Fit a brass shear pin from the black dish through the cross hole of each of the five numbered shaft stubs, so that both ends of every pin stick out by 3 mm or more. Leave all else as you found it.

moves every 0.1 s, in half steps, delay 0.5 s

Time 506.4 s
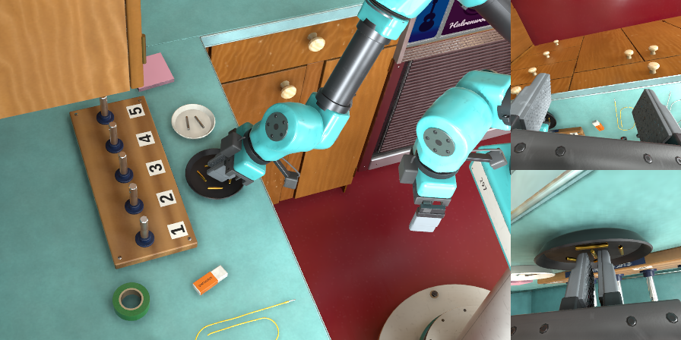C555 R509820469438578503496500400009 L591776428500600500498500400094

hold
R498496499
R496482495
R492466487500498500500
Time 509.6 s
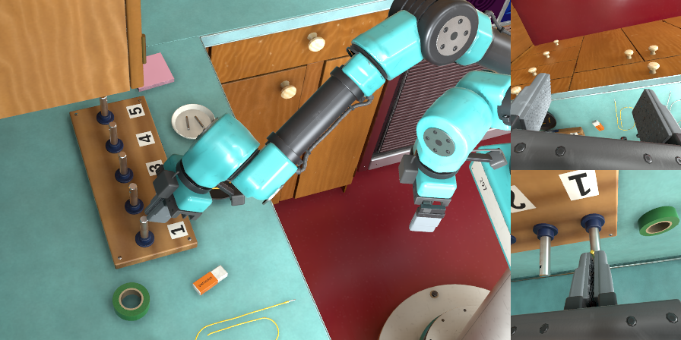C555 R483803433445581481533500406003 L592776428500600500498500400094

R494500498
R494500498
hold
R498500499
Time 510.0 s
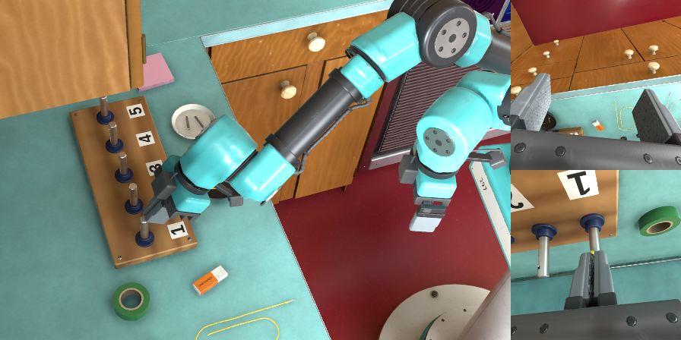C555 R483803432445581481534500406003 L592776428500600500498500400094

hold
hold
R500500500500500500510
R500500500500500500507
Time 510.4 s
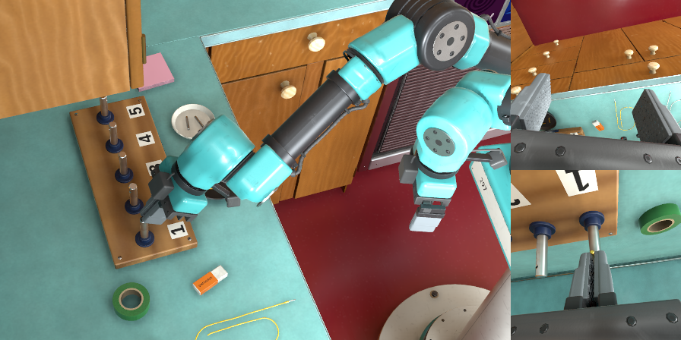C555 R482803432445581481533500406003 L592776428500600500498500400094

hold
hold
R502500501
R517506507
R534512511
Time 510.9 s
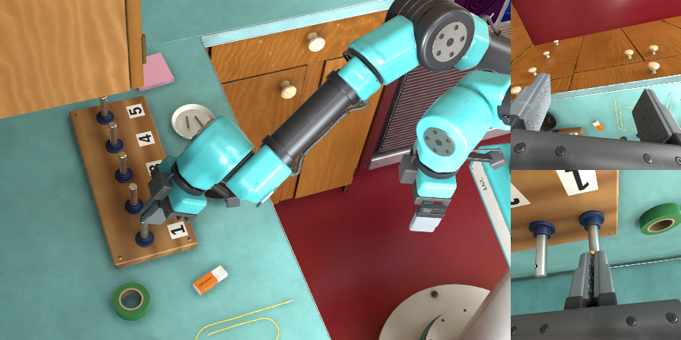C555 R481803432445581481533500406007 L591776428500600500498500400094

R538518515
R537524514500500500490
R523520509
R508512503
R496504499
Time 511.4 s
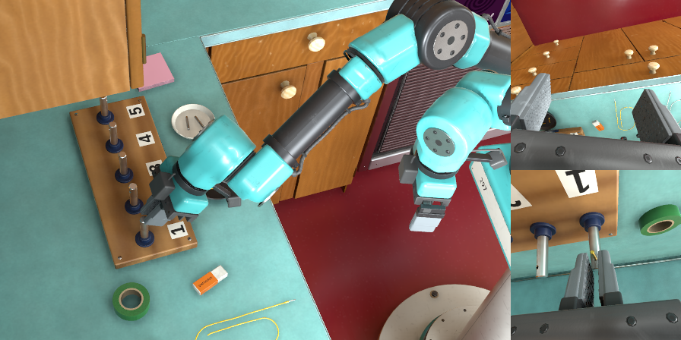C555 R483804433445582481533500406010 L591776428501600500498500400094

R489500495
R486500492
R485500494
R486500495
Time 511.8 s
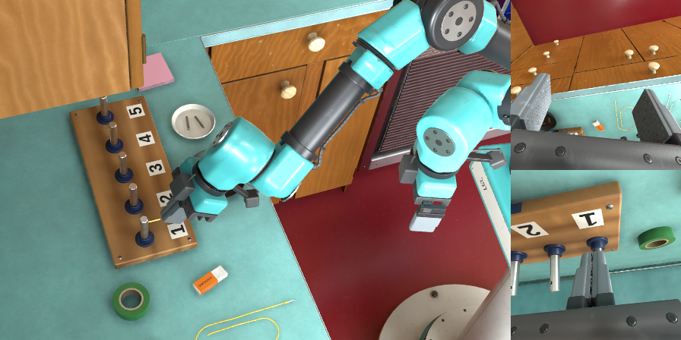C555 R490808435445581481533500406000 L592776428500600500498500400094

R488500496
R494500498
hold
hold
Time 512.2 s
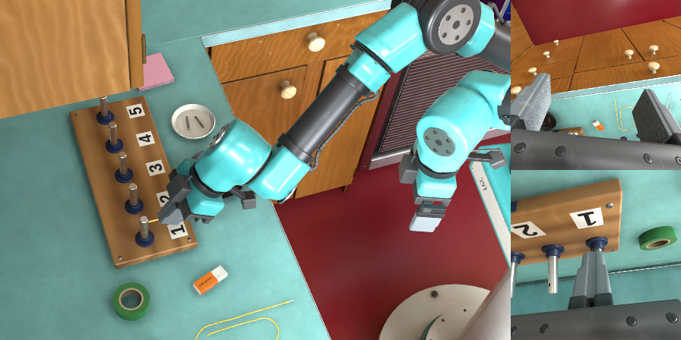C555 R488809434445581481534500406000 L592776428500600500498500400094

hold
hold
hold
hold
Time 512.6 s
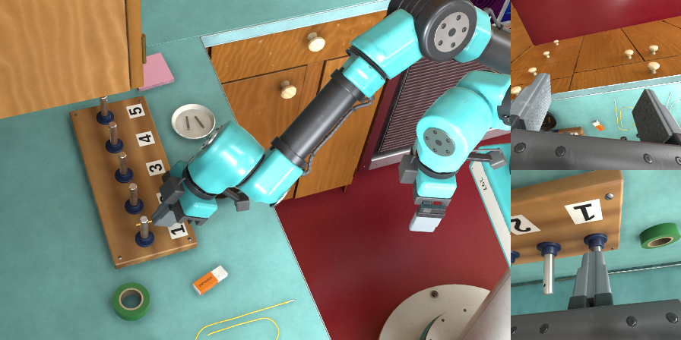C555 R486809434445581481533500406000 L591776428500600500498500400094

R515500506
R532502517500502500510
R548502543499510502500
R559508566499514504500
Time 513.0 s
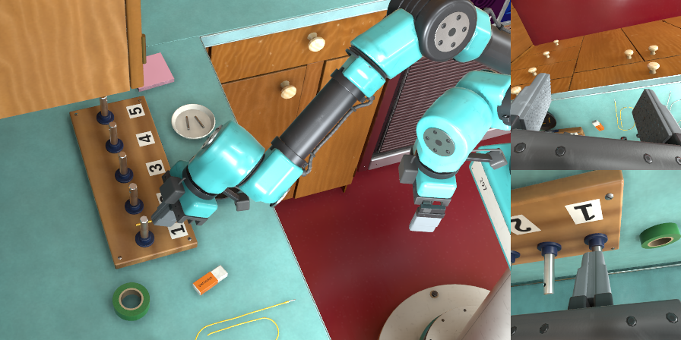C555 R486809434445581481533500406000 L591776428500600500498500400094

R562510578499516504500
R562514578498518503500
R554512572498520503500
R545510561499518502500
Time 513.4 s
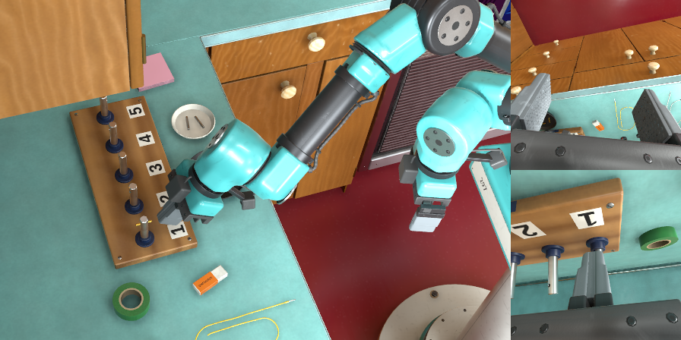C555 R489809435445581481533500406001 L592776428500600500498500400094

R530506544499514502500
R518504527499510502500
R508502513
hold
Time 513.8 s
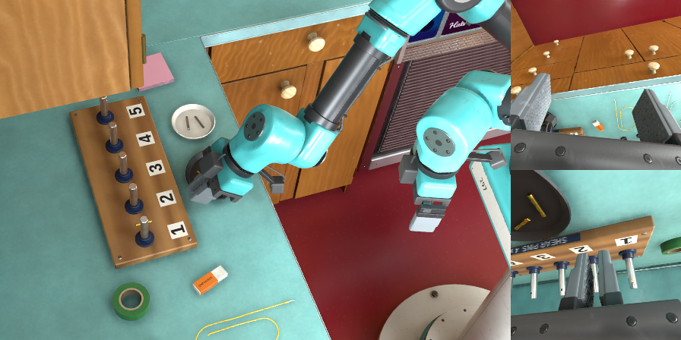C555 R503811451440579488521501402010 L591776428501600500498500400094

hold
hold
R496516499
R493530500502502501500
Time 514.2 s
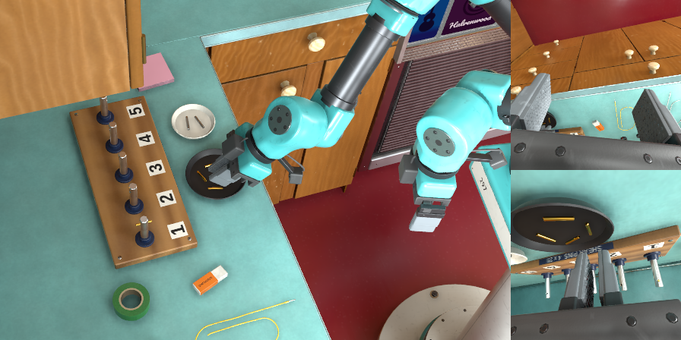C555 R510812461438578494510500400010 L592776428500600500498500400094

R493536500
R496530499500500500500
R498522499
R500510500
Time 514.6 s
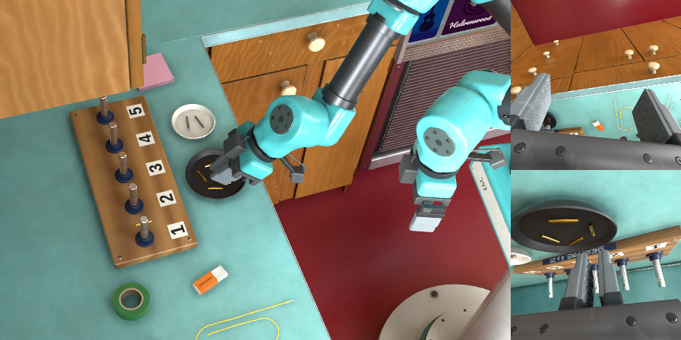C555 R510813461438578494510500400010 L592776428500600500498500400094

hold
R500500500500500500490
R500500500501500498500
R500500500501500496500
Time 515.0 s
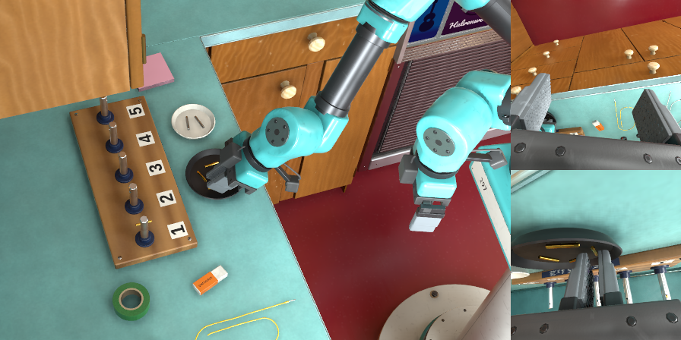C555 R509820461438578495509500400010 L592776428500600500498500400094

R498502499500500493500
R498502499501500491500
R500500500500500493500
hold
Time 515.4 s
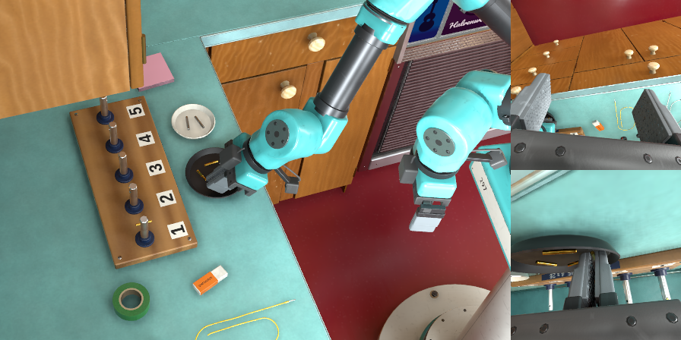C555 R509820461438578495509500400004 L591776428500600500498500400094

R500500500
hold
R500498500
R496484499
